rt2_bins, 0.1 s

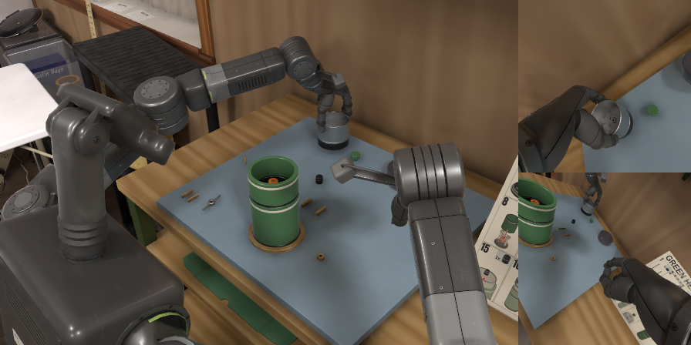R 450 -280 184, -1 0 -100, 88 47 -1, 0, tips 33 78 95, 29 110 122, 5 40 64, -10 38 59, -22 37 54. L 764 140 84, 0 1 -100, -100 0 0, 71, tips 16 -7 125, 24 -93 127, 6 -93 125, -10 -41 57, -21 -41 52. Base. Camera -84 -587 745, 52 62 -59, 74 -67 -6

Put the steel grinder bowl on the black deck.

0 128 128 128 128 128 128 255 128 128 128 128 128 128 128 128 128 128 128 128 128 128 128 122 125 137 128 128 128 108 128 128 128 128 128 128 128 128 128 128 128 128 128 128 128 128 128 128
